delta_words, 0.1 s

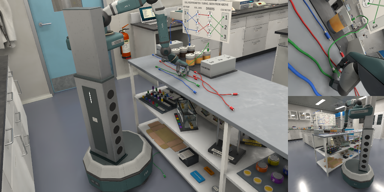R 237 639 1551, 13 95 -30, 92 0 39, 1, tips 18 35 105, 18 59 107, 6 44 63. Base. Camera 1437, -4 44 90, 100 8 0

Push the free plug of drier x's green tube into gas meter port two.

R down 1 tipaway 0 close 1t500504499i500496498m500501499 B500500500
